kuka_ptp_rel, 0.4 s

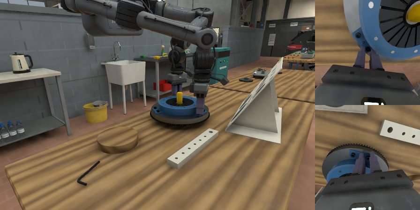R joints 74 -4 -97 37 -73 -5 -73, 576 -22 935, 0 0 -100, 41 -91 -1, 18. L joints 79 22 -112 105 -68 -17 -21, 370 84 933, 0 0 -100, -22 -98 0, 18. Torso joints 560. Base. Camera 942 -670 1218, -65 68 -33, 73 68 -2

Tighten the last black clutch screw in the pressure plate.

R: PTP_REL {A1 -0.15, A2 -0.10, A3 -0.20, A4 -0.18, A5 0.19, A6 0.07, A7 -0.50}
R: GRIP(0.0)
L: GRIP(0.0)
